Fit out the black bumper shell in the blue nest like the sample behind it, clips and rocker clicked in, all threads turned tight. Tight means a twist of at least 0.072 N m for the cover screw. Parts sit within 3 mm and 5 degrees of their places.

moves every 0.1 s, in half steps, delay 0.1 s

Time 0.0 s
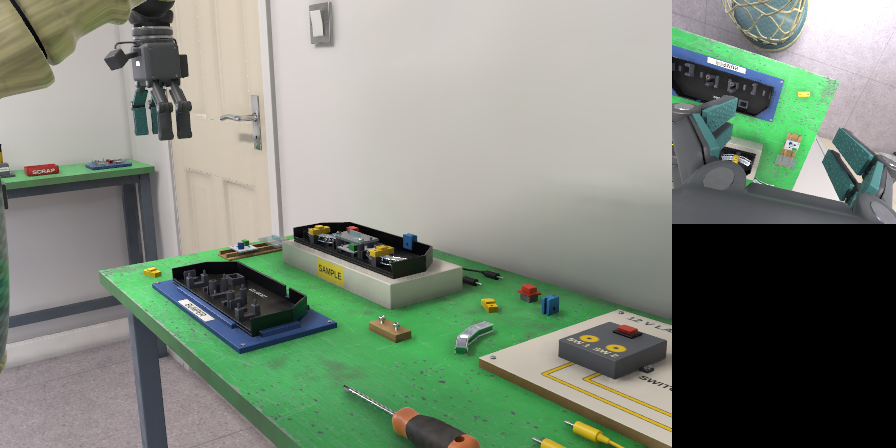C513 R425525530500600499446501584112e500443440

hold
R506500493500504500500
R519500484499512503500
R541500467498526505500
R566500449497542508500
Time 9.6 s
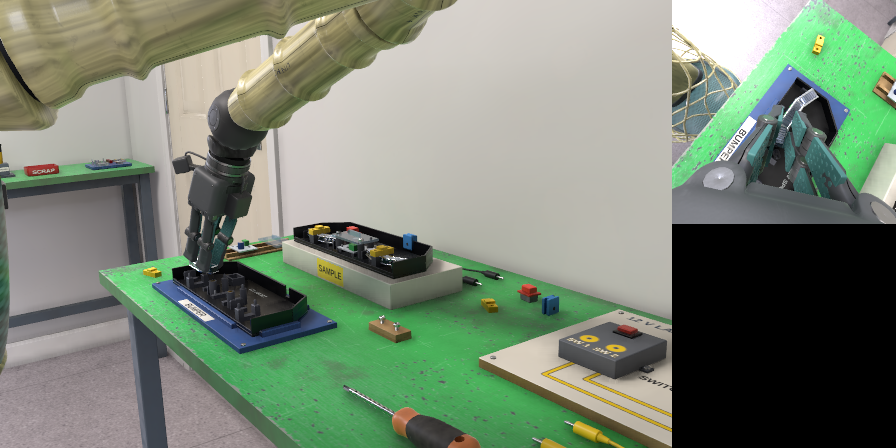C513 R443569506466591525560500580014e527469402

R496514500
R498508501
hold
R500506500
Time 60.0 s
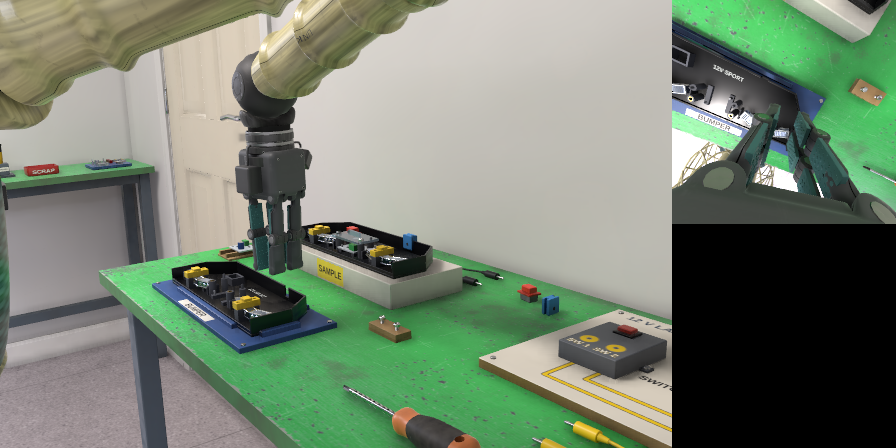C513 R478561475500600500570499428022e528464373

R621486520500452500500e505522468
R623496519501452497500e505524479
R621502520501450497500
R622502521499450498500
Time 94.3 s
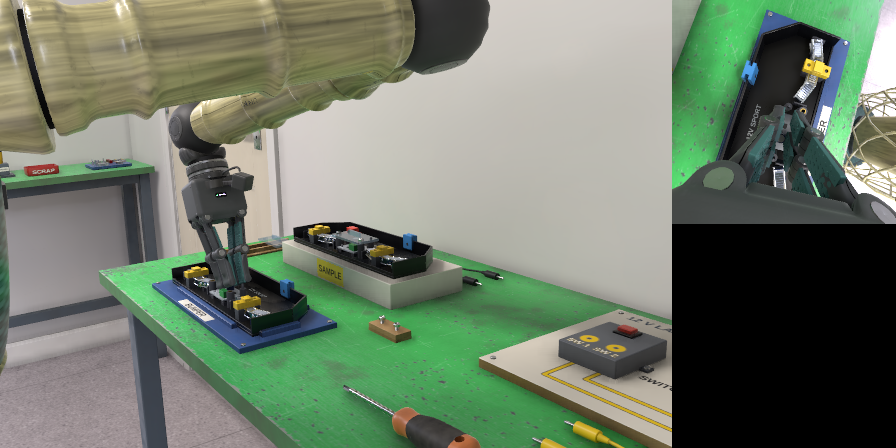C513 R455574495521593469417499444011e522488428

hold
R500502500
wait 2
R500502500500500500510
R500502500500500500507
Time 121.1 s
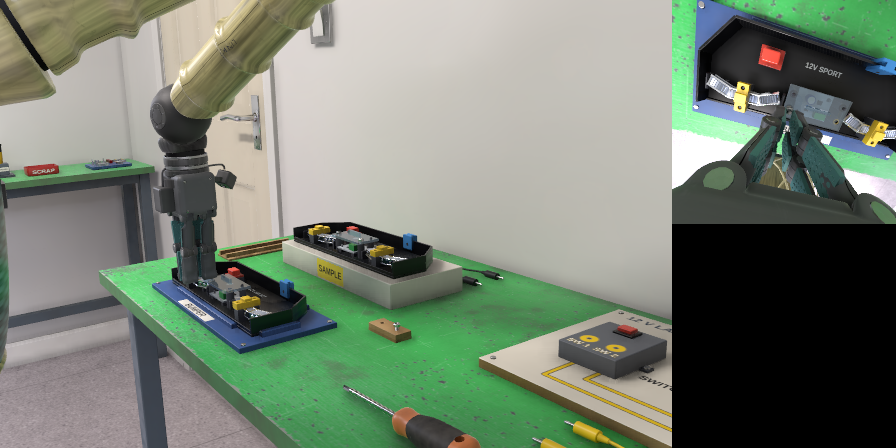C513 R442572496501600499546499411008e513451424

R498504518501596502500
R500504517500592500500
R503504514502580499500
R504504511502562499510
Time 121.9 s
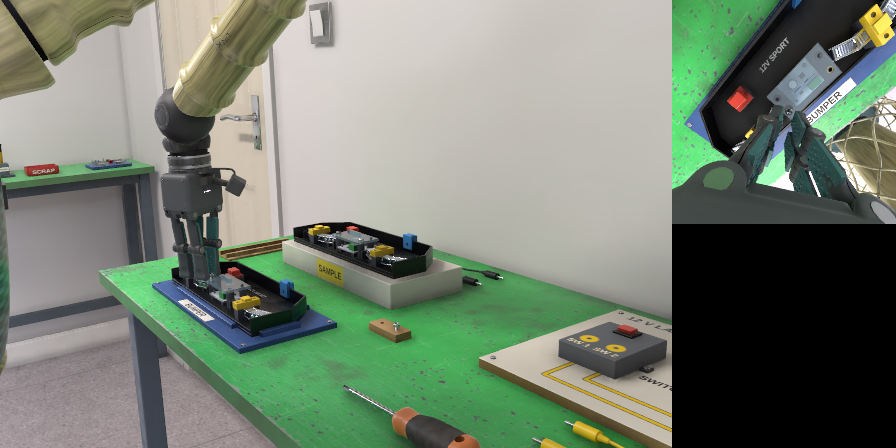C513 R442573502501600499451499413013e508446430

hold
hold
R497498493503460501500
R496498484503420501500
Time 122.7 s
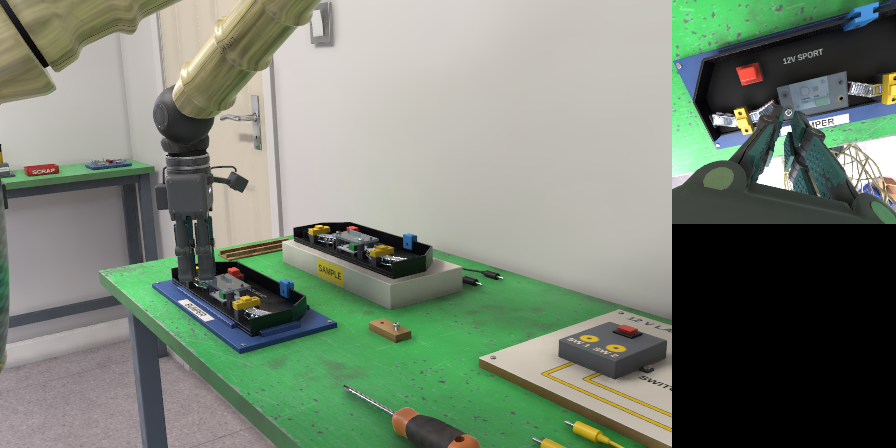C513 R442572498500600500515500401013e512450425

R509500486499402498500e519522478
R512500487499404498500e519522478
R511500489500418500500
R509500495500436500487
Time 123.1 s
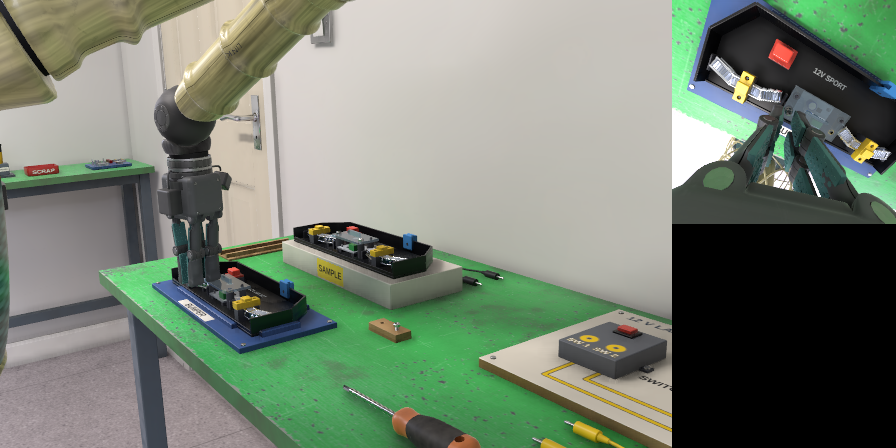C513 R443572495500600500577500436013e516454421

R506502500500464500500
R503500503500494500500
R494500507500538500500
R489500511500578500500
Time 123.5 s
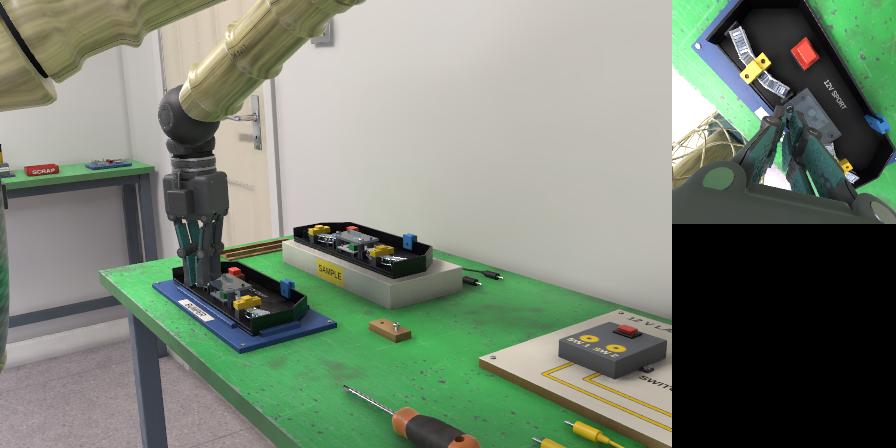C513 R445572494500600500592500460007e517455418

R489500515500596500500
R489500517500600500500e485486523
R494500517500602500500
R496500519500602500500
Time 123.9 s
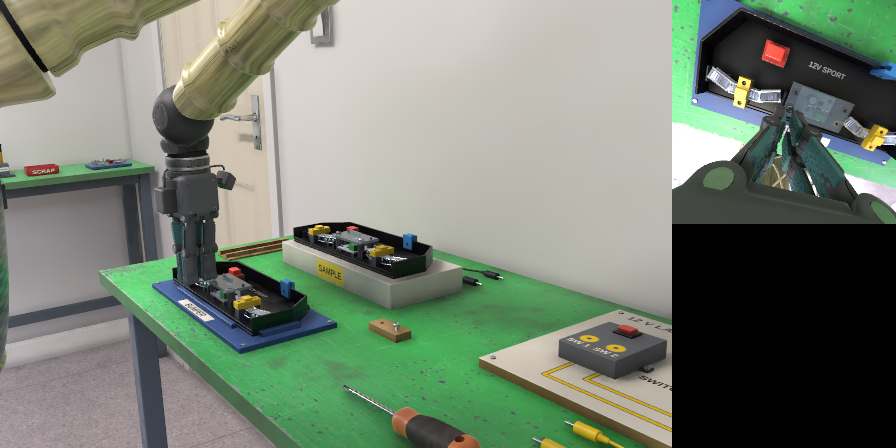C513 R442572496500600500551500414007e514452423

R501500519500600500500
R503500518500598500500
R506500515500584500500e485484512
R506500510499566498510e490486508
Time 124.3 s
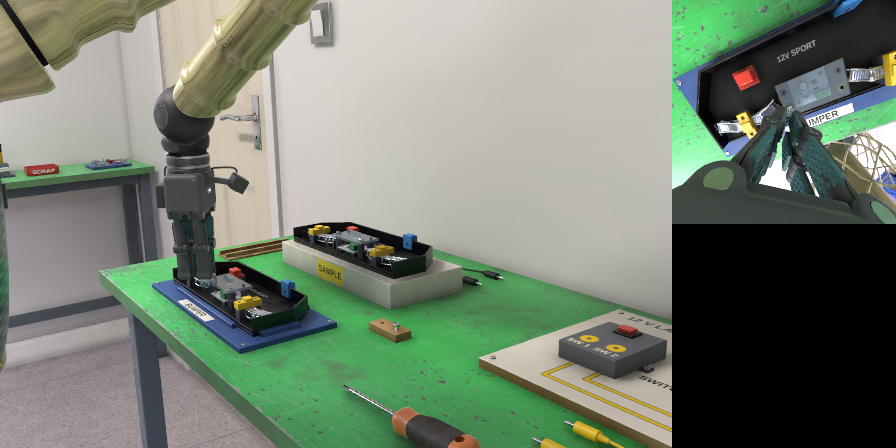C513 R441572500499600500481499402007e511448427

R504500505499540498505
R502500499501510497500
R497502493502464499500
R495500487500424500500
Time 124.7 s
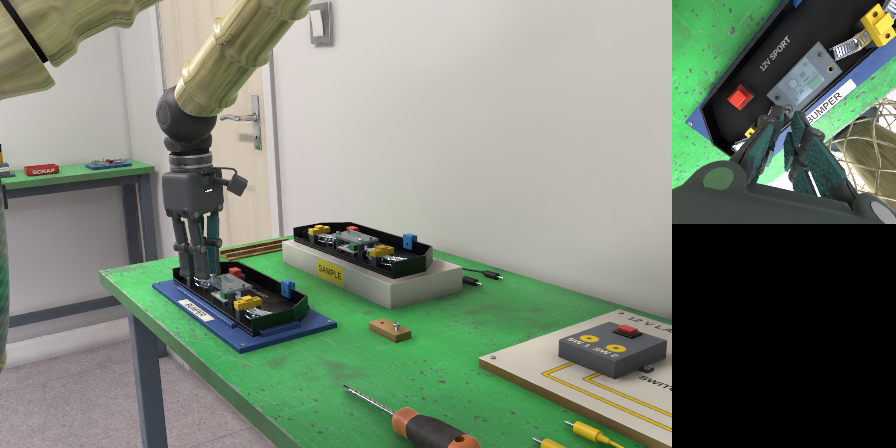C513 R442572501500600500453500412012e509446428

R498500484500406500500
R499500481500402500500
R502500482499402498500e520522479
R507500484499404498500
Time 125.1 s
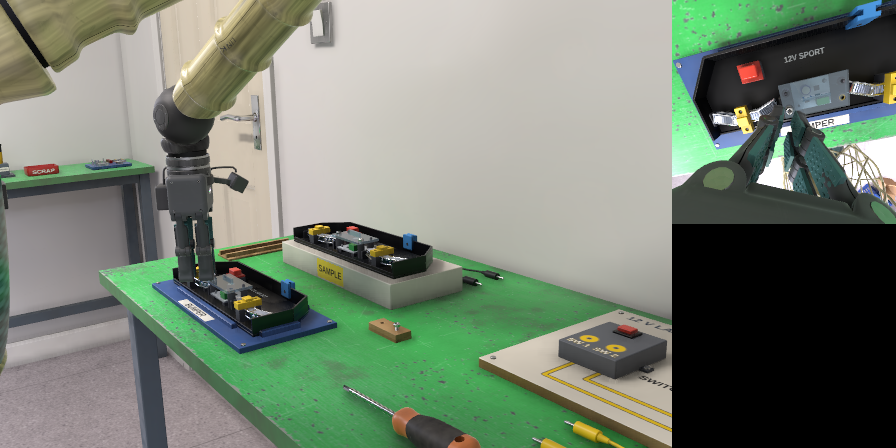C513 R442572498500600500515500401012e512450425

R509500486500404500500
R510500487500404500500
R511500489500418500500
R508500493500436500487
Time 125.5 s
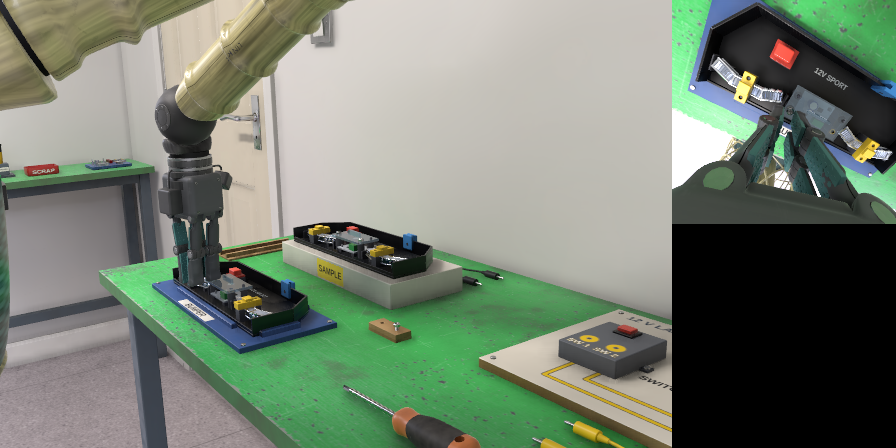C513 R443572495500600500576500436012e516454421

R506500498500464500500
R500500500500494500500
R495500504500538500500
R488500509500576500500e488490520
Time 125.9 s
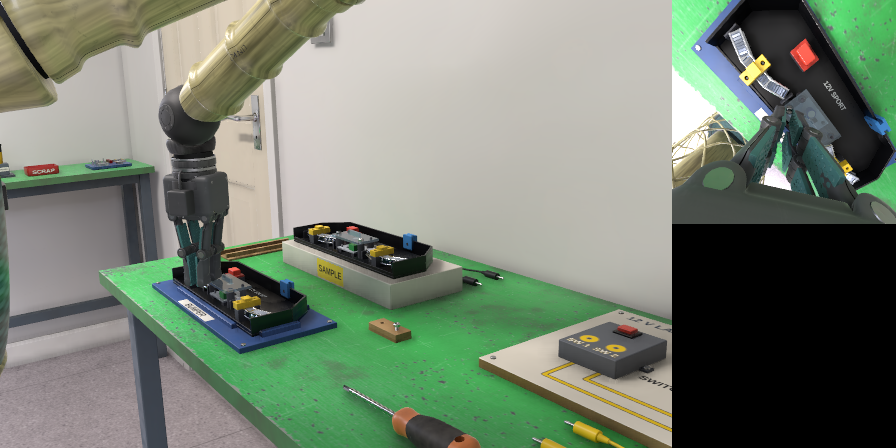C513 R445572494500600500592500460008e517455419

R487500511500596500500e487488522
R489500515500598500500e485486523
R491500516500598500500
R494500517500598500500
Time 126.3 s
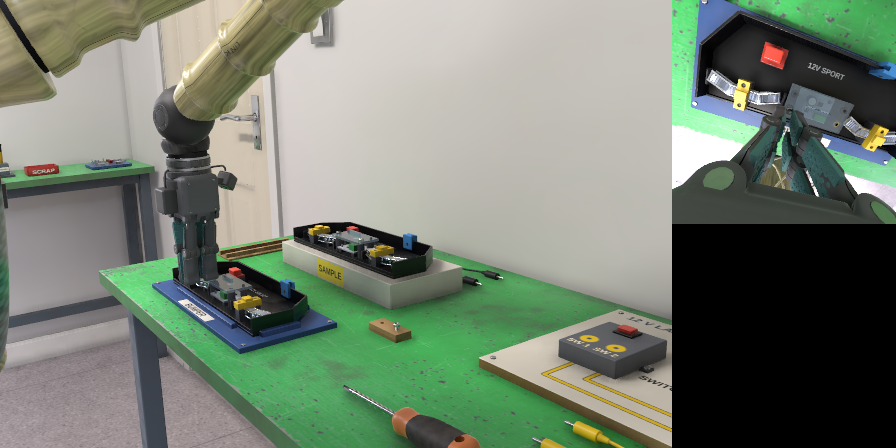C513 R442572496500600500550500413007e514452423

R498500518501598502500
R500498517501594502500
R503498514500582500500
R504500509500564500510
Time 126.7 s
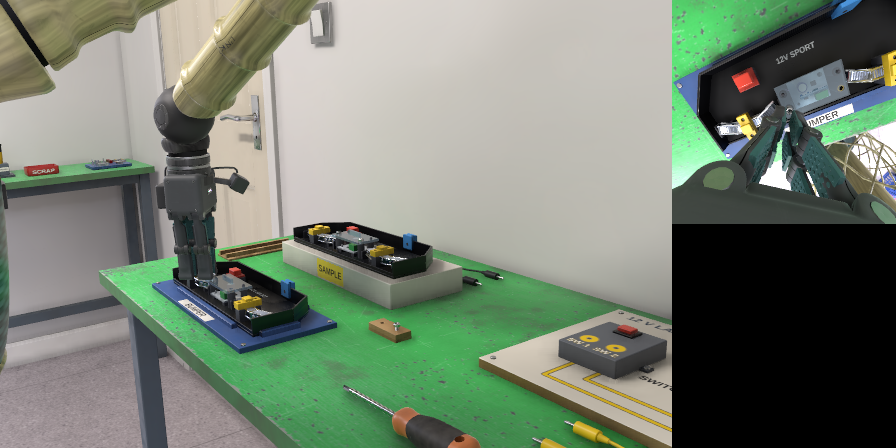C513 R442572500500600500480500402007e511448427

R502500506500538500505
R500500500500506500500e502504499
R498500494500460500500e512514491
R497500486500422500500
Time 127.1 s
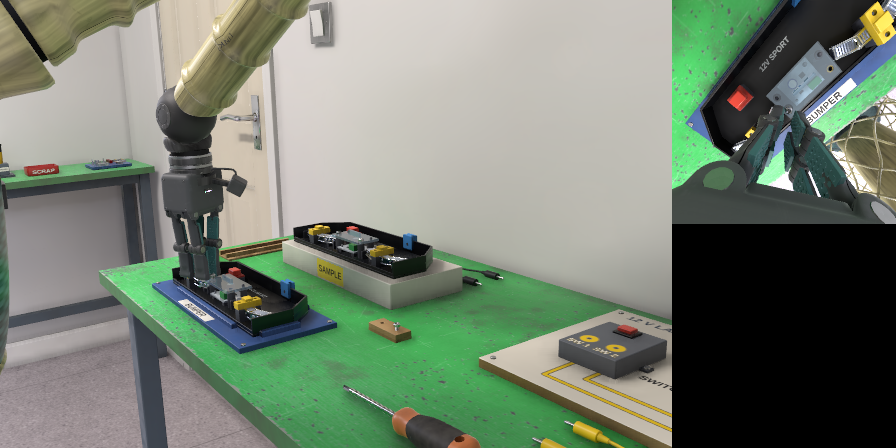C513 R442572501500600500453500412013e509446428

R497500482500406500500
R499500481500402500500
R502500484502402499500
R507500484502402499500
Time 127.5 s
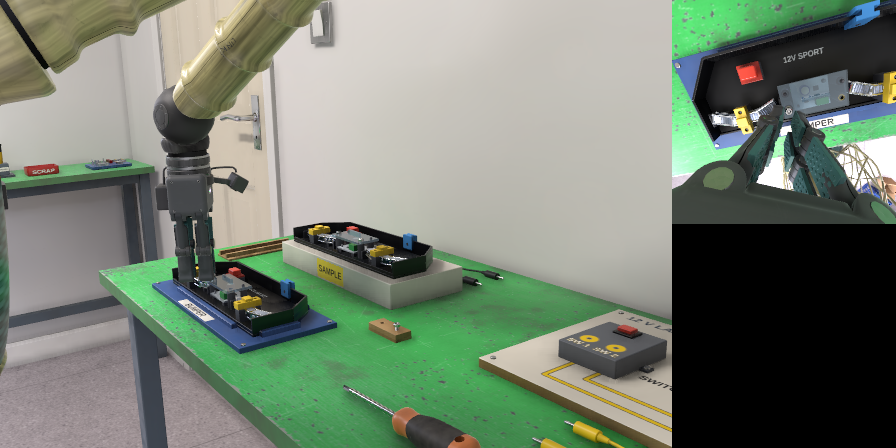C513 R442572498500600500515500401013e513450425

R509500484499402498500e518520480
R509500486499406498500e518522480
R510500492500418500500
R509500495500436500487
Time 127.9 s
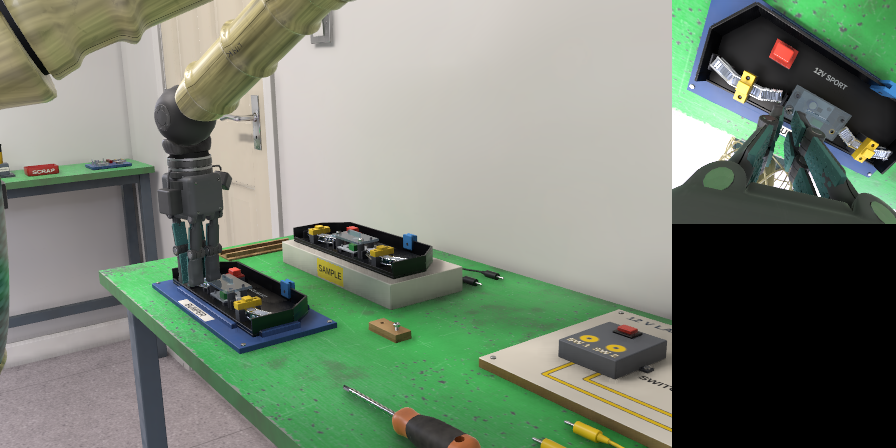C513 R443572495500600500576500435013e516454420

R506500498500464500500
R502500499500494500500
R493500505500538500500
R488500509500578500500
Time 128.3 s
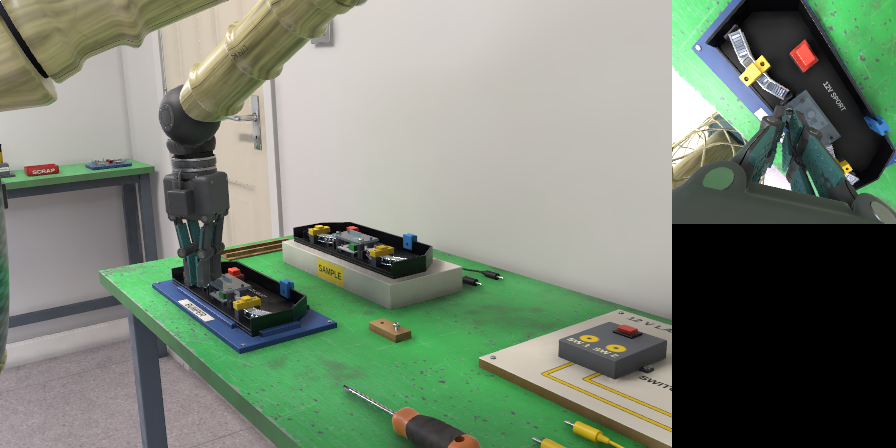C513 R445572494500600500592500460008e518456418

R485500512500596500500
R489500515500598500500e485490523
R491500516501596502500e485490521
R494500517501598502500e484484519
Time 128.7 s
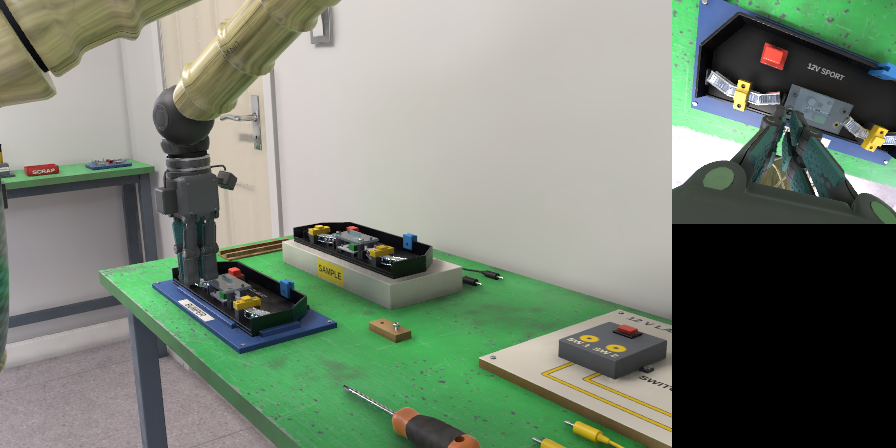C513 R442572496500600500549500413008e514452423

R498500518500598500500e484482519
R500500517500594500500
R503500514501582502500
R504500509501564502510
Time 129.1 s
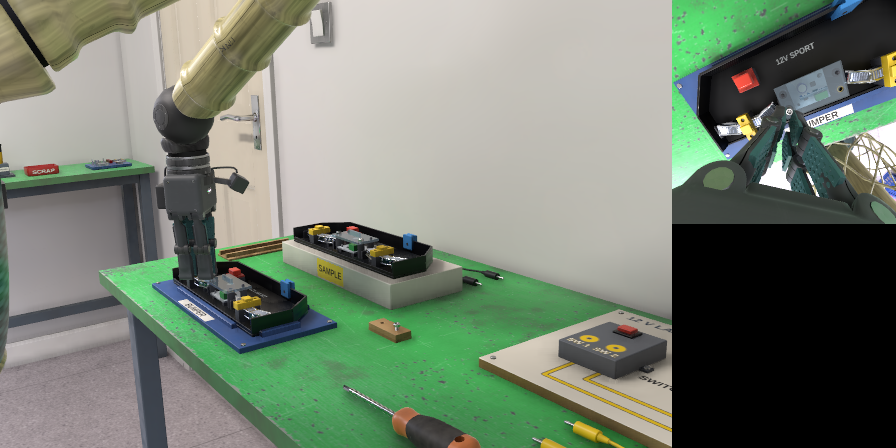C513 R442572500500600500480500402008e511449427

R502500506500536500505
R501500502500512500500
R500500500500502500500
R500498500
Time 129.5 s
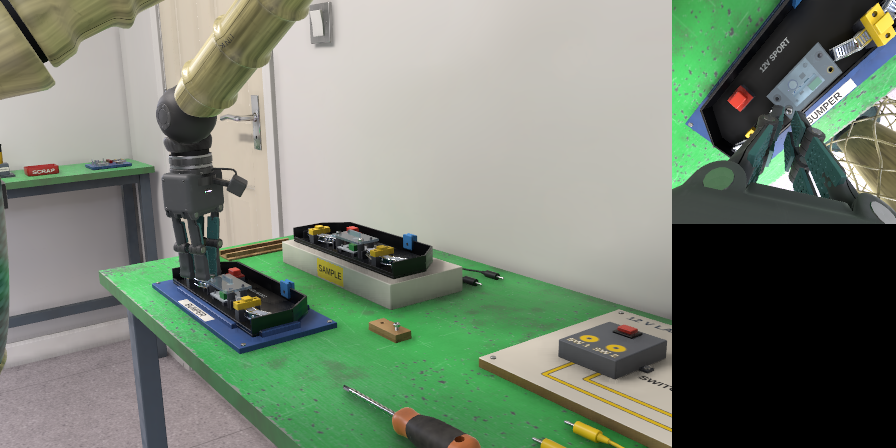C513 R442572501500600500451500413013e509447428

hold
hold
hold
R497500493500460500500
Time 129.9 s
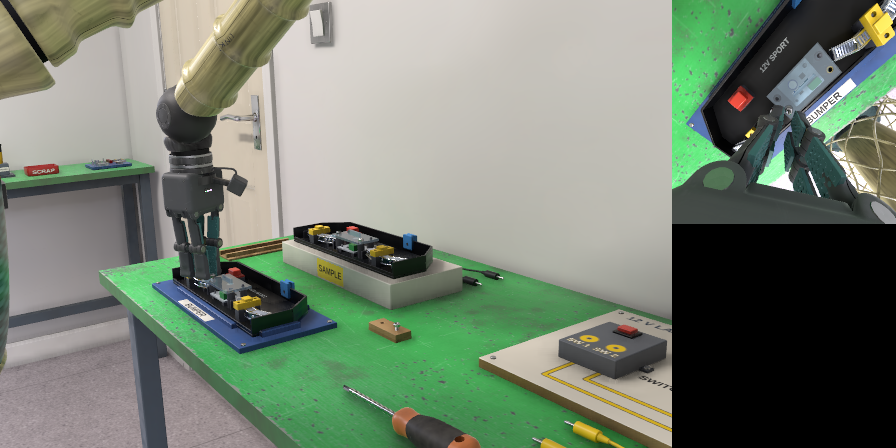C513 R442572501500600500451500413013e509447428

R495500487500418500500
R498500484500402500500
R500502483500402500500
R502502482500404500500e518522480
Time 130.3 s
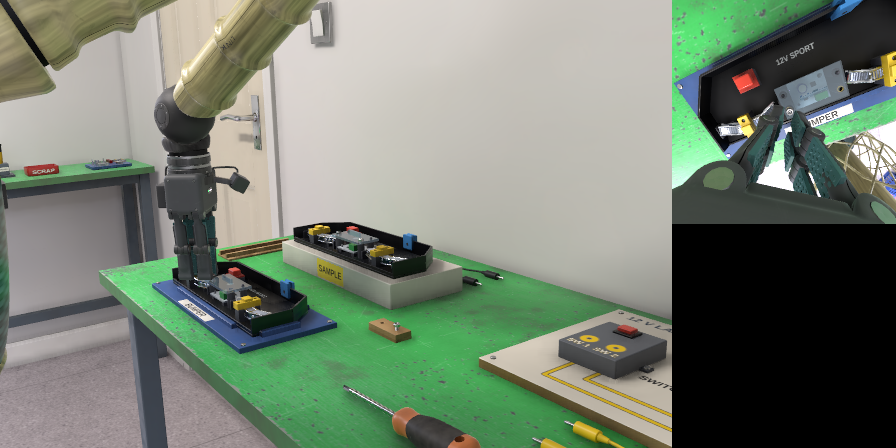C513 R442572499500600500497500400013e512449426

R504500483502404499500e519522478
R509500484502402499500e515520479
R510500487499404498500e517514478
R509500490499418498500
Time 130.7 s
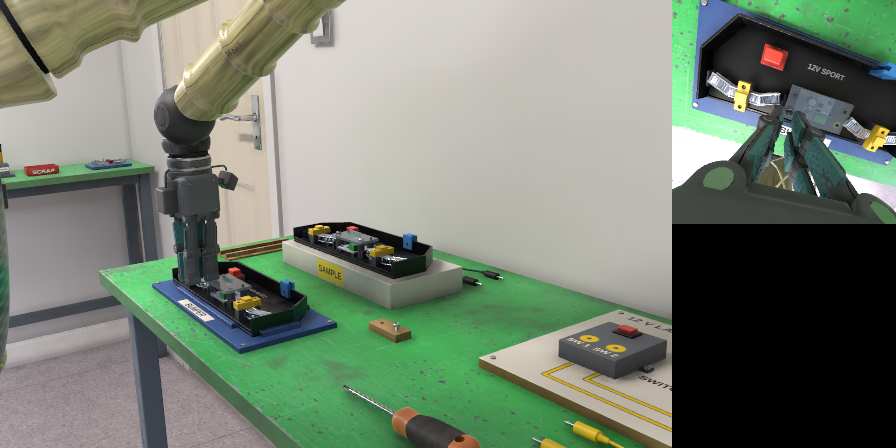C513 R443572495500600500564501423013e516453421

R509500495500436500487
R506500498500464500500
R502500499500494500500
R493500505500538500500
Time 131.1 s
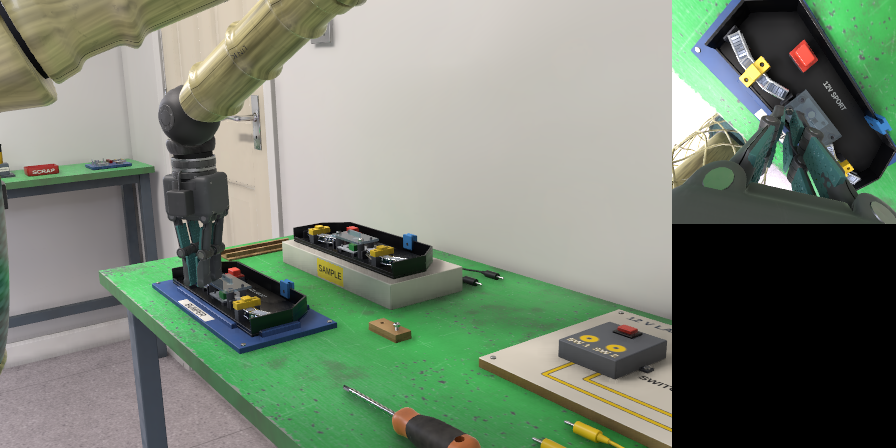C513 R445572494500600500592500461008e518456419

R488500509500578500500
R487500511500596500500
R488500513500598500500e486488520
R491500516501596502500
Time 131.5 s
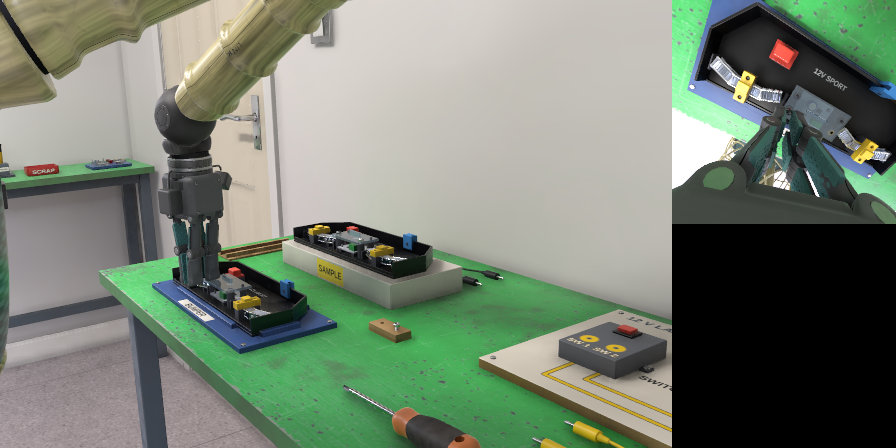C513 R443572495500600500564500423008e515453422

R496498517501596502500
R498498518498598501500
R500498517500596500500
R503498514500582500500
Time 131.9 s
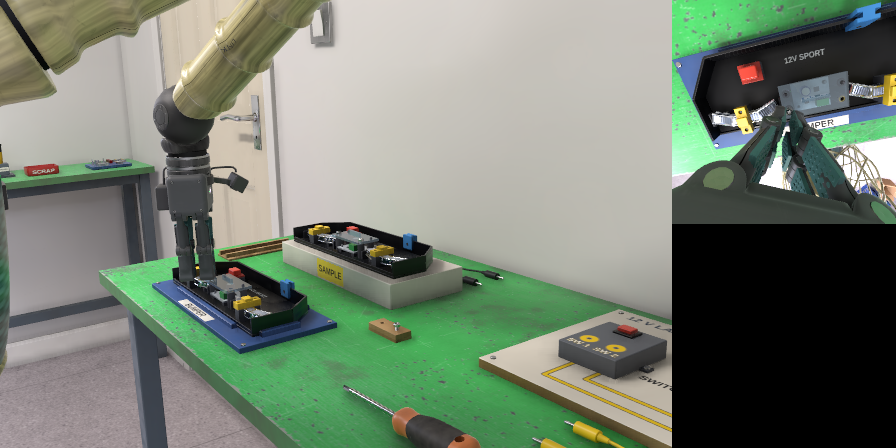C513 R442572499500600500497500400008e512450426

R504498511500564500510e492490507
R502498506500536500505
R500500500500506500500
R497500493500462500500
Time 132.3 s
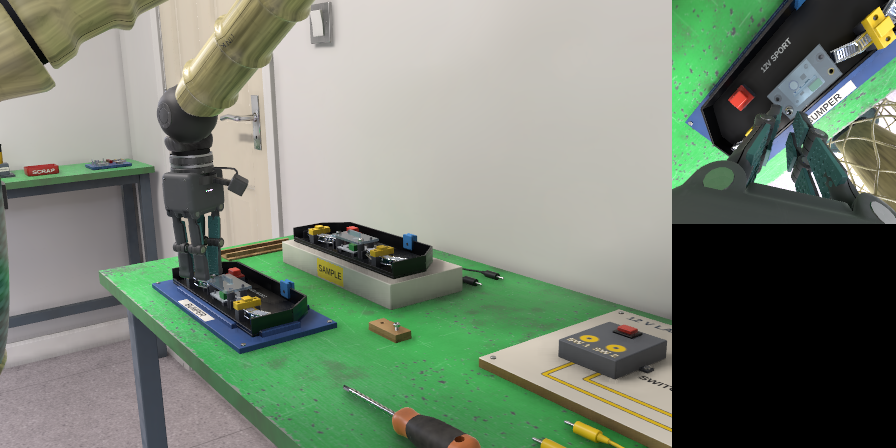C513 R442572501500600500452500412016e510447428

R495500487502422499500
R496500484502404499500
R500502483499402498500
R502502482499404498500
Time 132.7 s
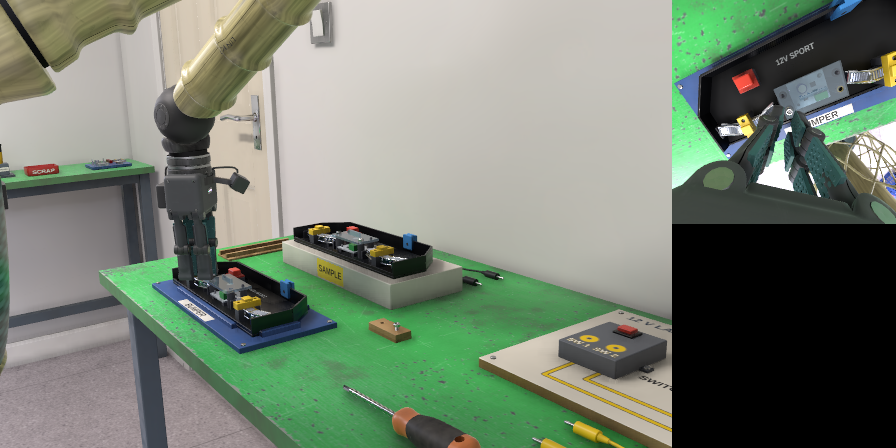C513 R442572499500600500497500400013e512450426

R504500483500402500500e519522478
R509500484500402500500e520524475
R512500487500406500500e517520478
R512500491500418500500e514514482
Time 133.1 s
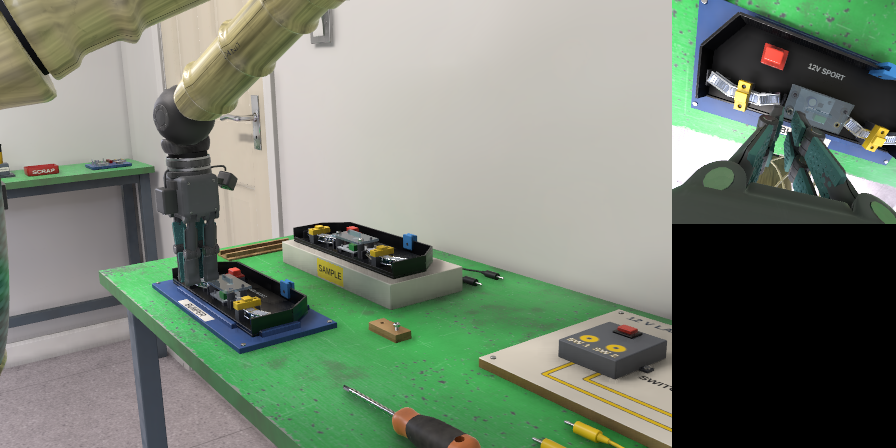C513 R443573495500600500564500423013e516454422

R509500495500436500487e509510486
R506502500500462500500e505504492
R502500499500494500500
R493500505500540500500
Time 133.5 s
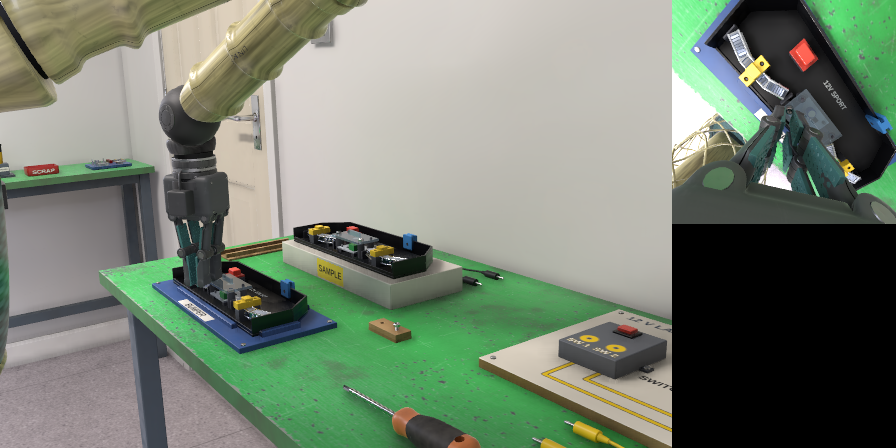C513 R445572494499600500592501461008e518456418

R487500510500578500500e488490520
R486500514500594500500e487488522
R489500515500598500500e485486523
R493498516500598500500
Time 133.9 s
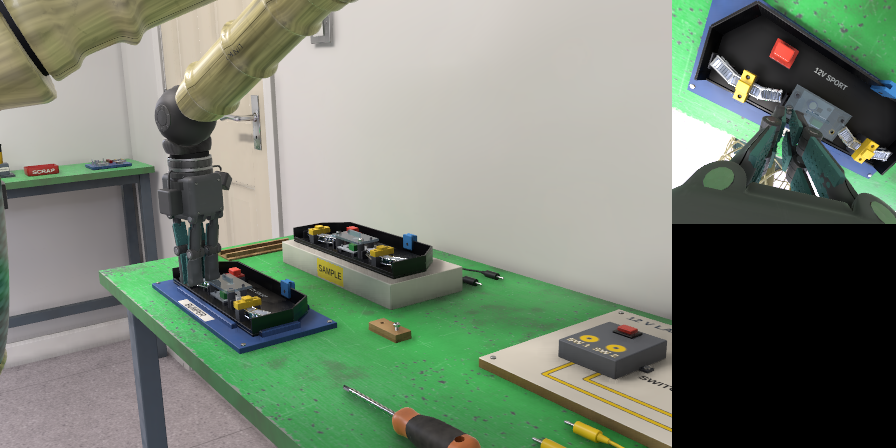C513 R443572495500600500565500424008e516454422

R496498517500598500500
R498498518500598500500
R500498517500594500500
R503498514500582500500
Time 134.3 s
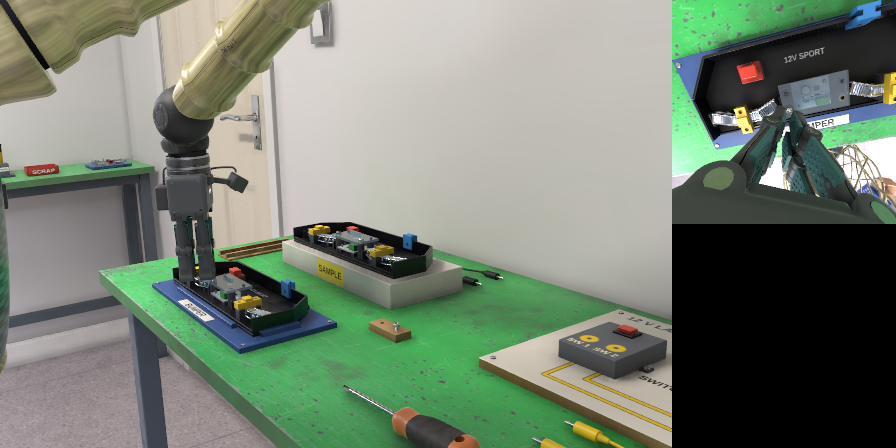C513 R442572499500600500497500400008e512450426

R504498509500564500510
R504498505500536500505e496496501
R502498499500506500500
R497500493500462500500
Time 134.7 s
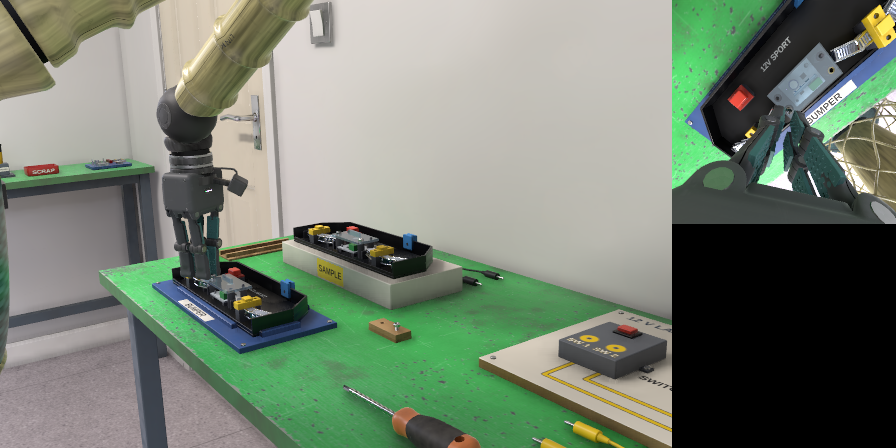C513 R442572501500600500452500412013e510447428

R495500487500422500500
R496502484502404499500
R500502483502402499500
R502500482499404498500e519520482
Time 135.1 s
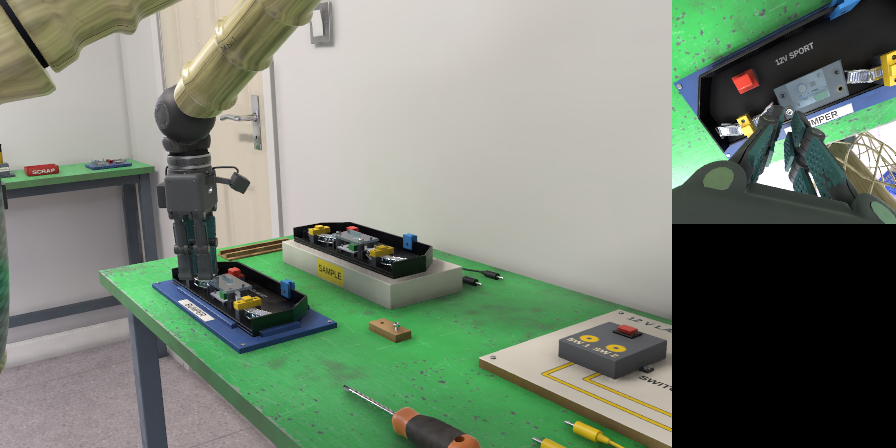C513 R442572499500600500497500400013e512450426

R506500483499404498500
R509502484500402500500
R510500487500404500500
R509500490500418500500
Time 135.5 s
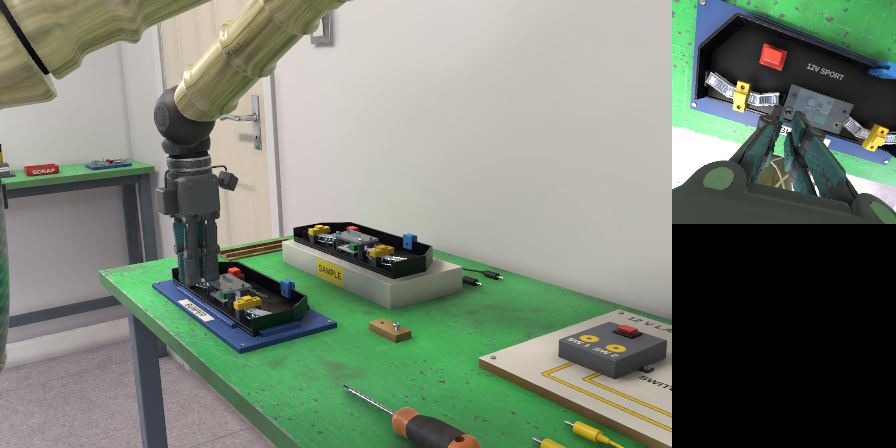C513 R443573495500600500564500423013e516454421

R509500495500436500487
R508500499500464500500
R503500501500494500500
R493500505500538500500
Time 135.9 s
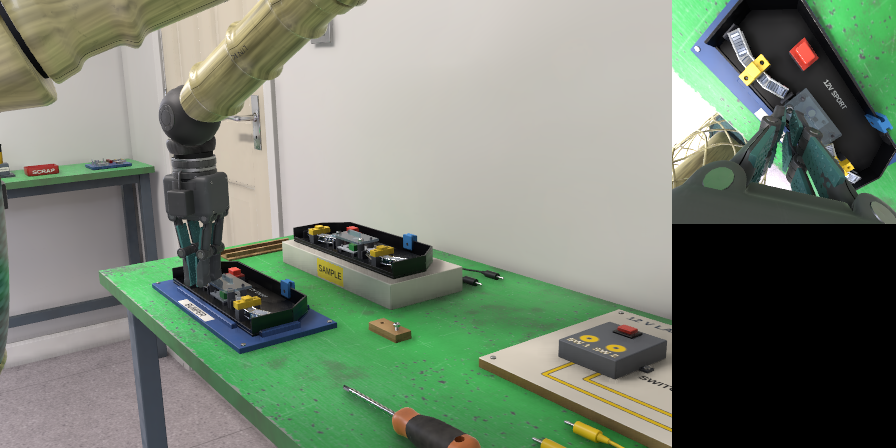C513 R445572494499600500592501461008e518456418

R488500509500578500500e489490517
R488500513500596500500e486488520
R491500514500598500500e485486521
R494500517500600500500e485484521
